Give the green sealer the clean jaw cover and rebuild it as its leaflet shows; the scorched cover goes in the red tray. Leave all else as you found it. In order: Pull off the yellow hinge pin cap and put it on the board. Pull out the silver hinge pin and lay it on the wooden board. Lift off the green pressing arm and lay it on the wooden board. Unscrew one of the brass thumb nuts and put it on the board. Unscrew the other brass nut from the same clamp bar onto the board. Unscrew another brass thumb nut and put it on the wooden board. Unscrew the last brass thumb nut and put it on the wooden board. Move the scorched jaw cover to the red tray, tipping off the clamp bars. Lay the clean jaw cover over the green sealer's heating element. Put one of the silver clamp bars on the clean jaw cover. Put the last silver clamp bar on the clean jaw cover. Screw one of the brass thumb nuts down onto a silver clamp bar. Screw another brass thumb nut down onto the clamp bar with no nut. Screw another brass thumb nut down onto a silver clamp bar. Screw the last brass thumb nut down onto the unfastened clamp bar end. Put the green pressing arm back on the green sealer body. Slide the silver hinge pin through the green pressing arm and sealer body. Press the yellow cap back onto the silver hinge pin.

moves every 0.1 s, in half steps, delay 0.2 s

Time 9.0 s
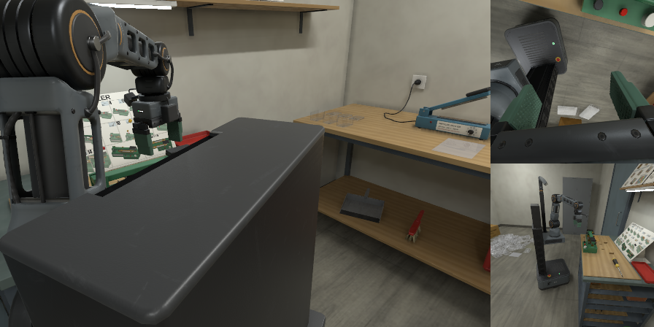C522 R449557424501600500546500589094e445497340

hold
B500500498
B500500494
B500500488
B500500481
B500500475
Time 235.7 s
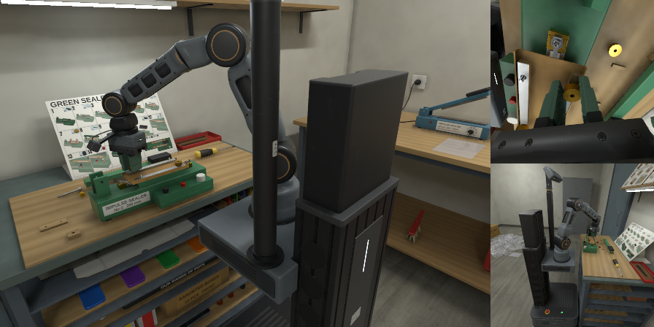C522 R415586459500600501408500540022e491501448

R502500499500618500500
R502500499500618500500
R502500499500618500500
R502500499500618500500
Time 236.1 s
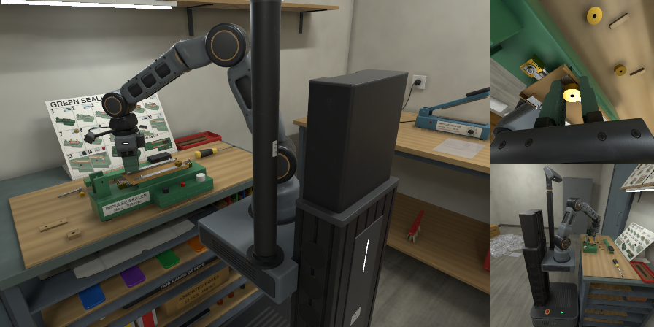C522 R415586459501600501484499599022e491501448

R502500499500618500500
R502500499500618500500
R502500499500618500500
R502500499500618500500
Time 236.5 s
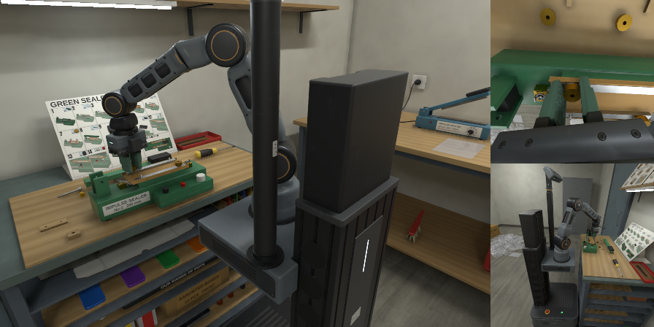C522 R415586459501600501568499574022e491501448

R501500498500618500500
R501500498500618500500
R501500498498616501500
R501500498498616501500
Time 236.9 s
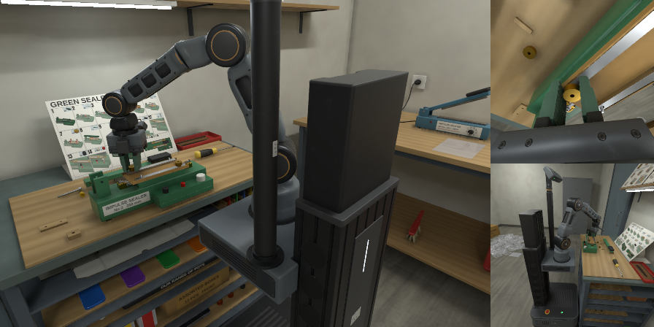C522 R415586459500600500600500493022e491501448

R501500498500618500500
R499500498500618500500
R499500498500610500514
R500500500500568500509
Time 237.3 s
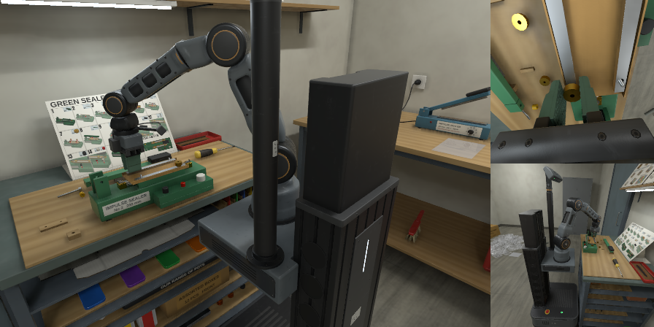C522 R415586459500600500557500418022e491501448

hold
hold
R500500500500500500500
hold
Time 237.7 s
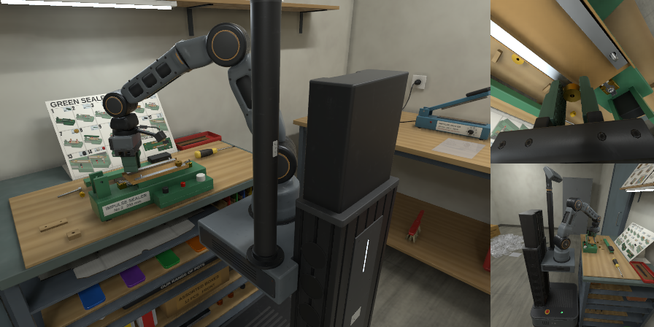C522 R415586459500600500508500400026e491501448

hold
hold
R500500500500450500500
R500500500500400500500
R500500500500386500500
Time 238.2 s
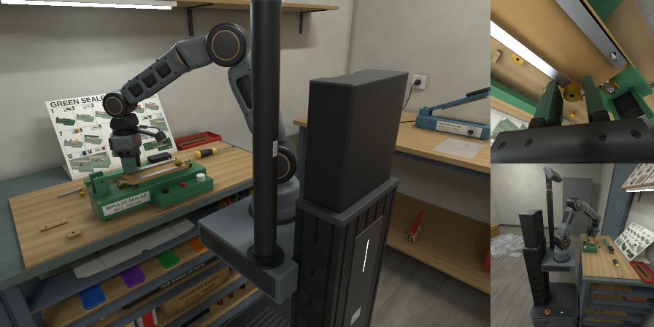C522 R415587459500600500513500401031e491501448

R500498500500384500500
R500498500500384500500
R500500500500384500500
R500500500500384500500
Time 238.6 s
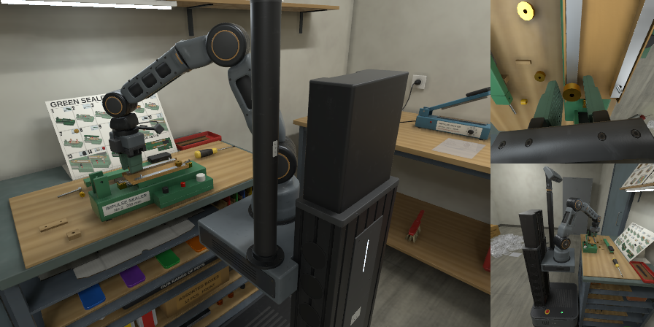C522 R415586459500600500585500447031e491501448

R500500500500384500500
R500500500500382500500
R500500500500382500500
R500500500500384500500
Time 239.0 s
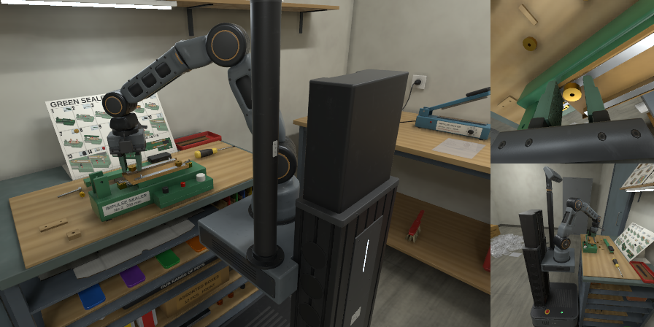C522 R415586459500600500597500522031e491501448

R500500500500384500500
R500500500500384500500
R500500500500384500500
R502500501501384502500
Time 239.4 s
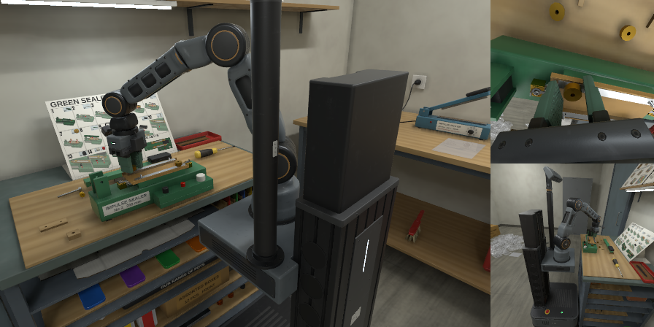C522 R415586459500600500532500595031e491501448

R501500502501384502500
R500500500500384500500
R500500500502392499483
R500500500502434499500
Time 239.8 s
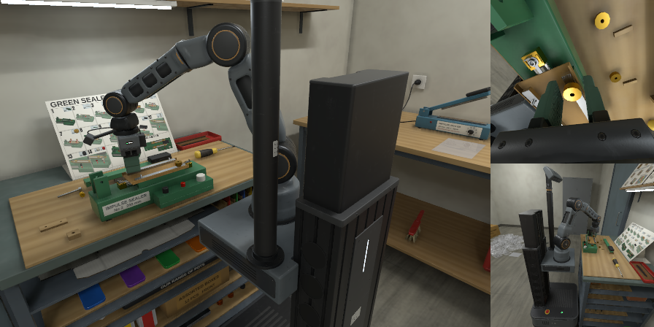C522 R415586459500600500447500585031e491501448

R500500500500478500500
R500500500
hold
hold
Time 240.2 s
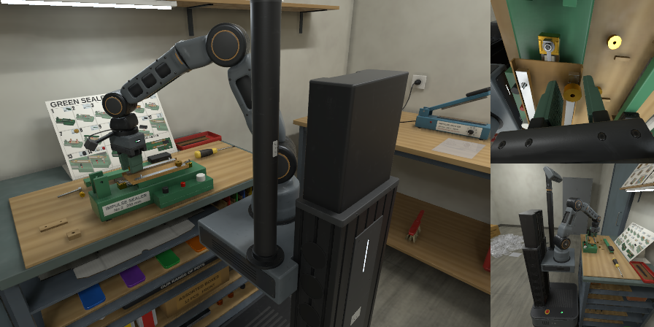C522 R415587459500600501417500556028e491501448

R502500499500508500500
R502500499500550500500
R502500499500594500500
R502500499500614500500
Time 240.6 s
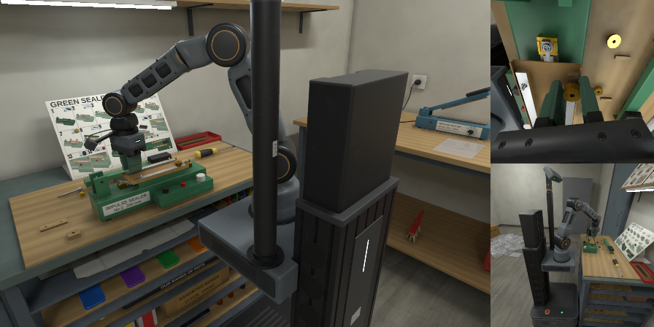C522 R415587459500600501422500562022e491501448

R502500499500616500500
R502500499500618500500
R502500499500618500500
R502498499498618501500
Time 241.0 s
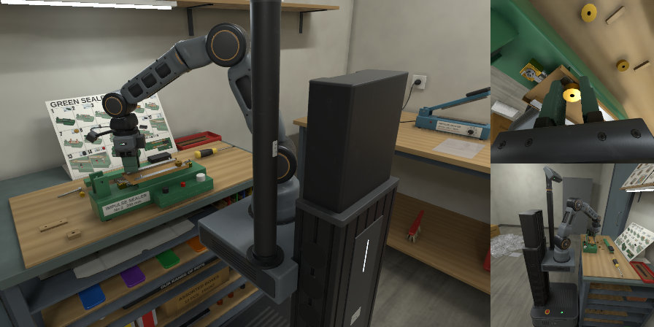C522 R415587459500600501484499599022e491501448

R502498499498618501500
R502498499500618500500
R502498499499618498500
R502498499498618501500
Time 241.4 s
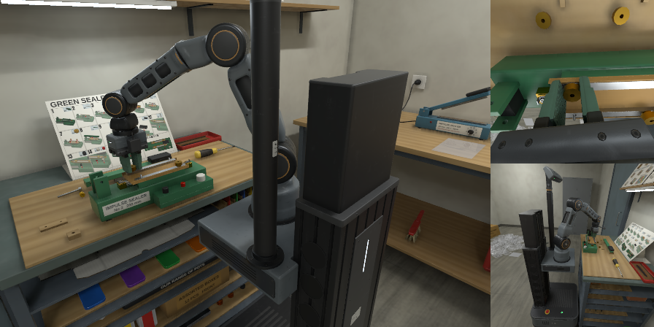C522 R415587459500600501575499566022e491501448

R502498499500618500500
R502498499500618500500
R502498499500616500500
R502498499498616501500
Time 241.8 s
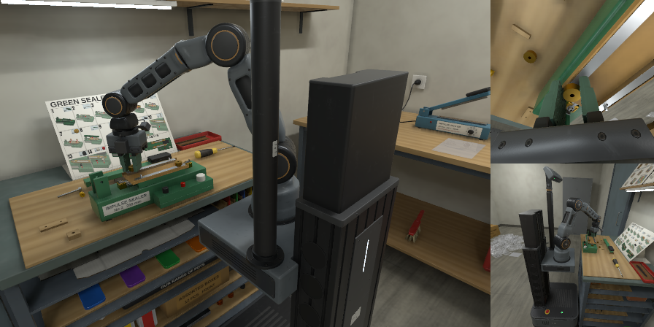C522 R415587459500600500598500482022e491501448

R502498499498618501500
R502498499499618498500
R502498499499608498515
R502498499500568500509
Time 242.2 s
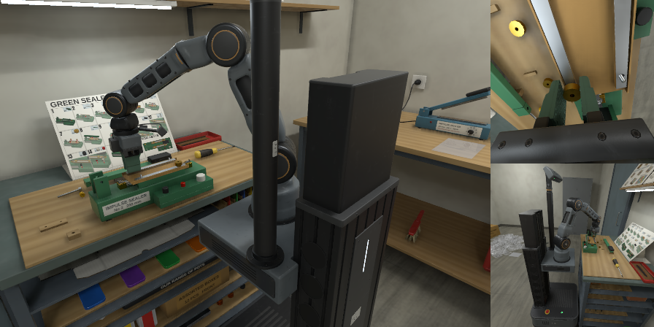C522 R415587459500600500547500412022e491501448

hold
hold
R498500501500492500500
R500500500500450500500
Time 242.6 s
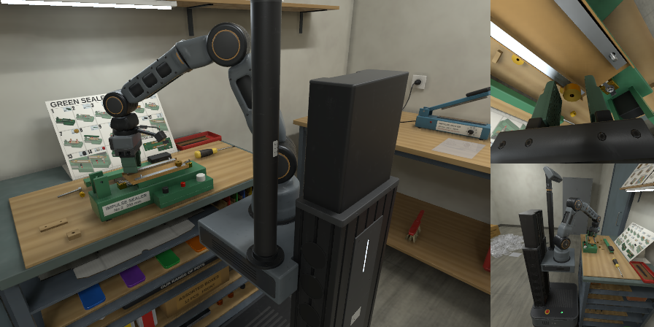C522 R415586459500600500508500400034e491501448

R500500500500406500500
R500500500500388500500
R500500500500384500500
R500500500500382500500
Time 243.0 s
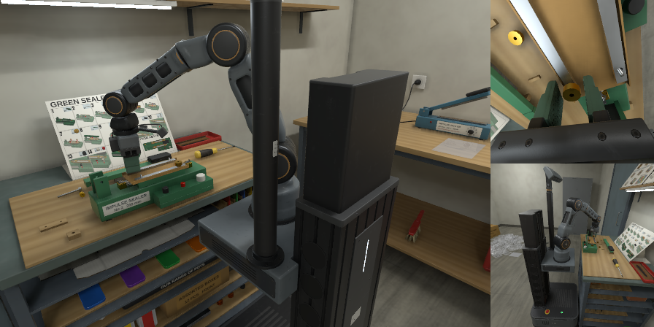C522 R415586459500600500553500415031e491501448

R500500500500382500500
R500500500500384500500
R500500500500384500500
R500500500500384500500
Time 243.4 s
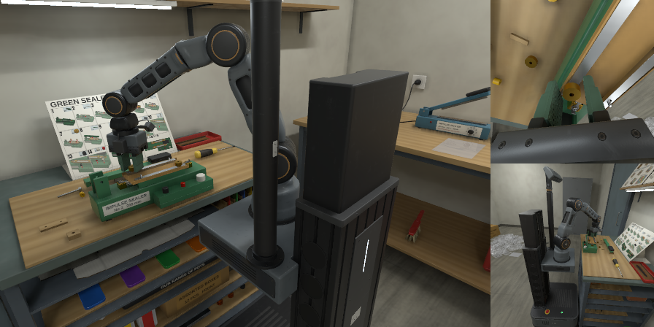C522 R415586459500600500598500478031e491501448

R500500500500384500500
R500500500500384500500
R501500502500384500500
R501500502501384502500
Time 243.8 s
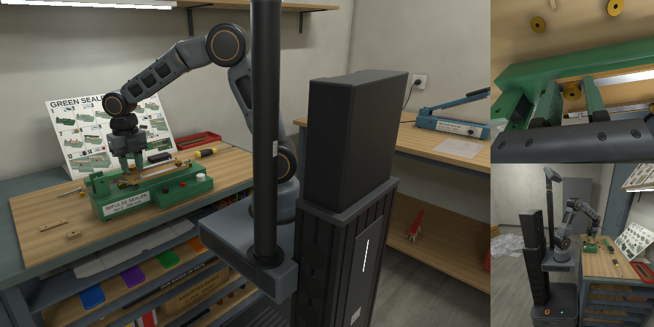C522 R415586459501600500570500571031e491501448

R500500500501384502500
R500500500500382500500
R500500500500382500500
R500500500500384500500
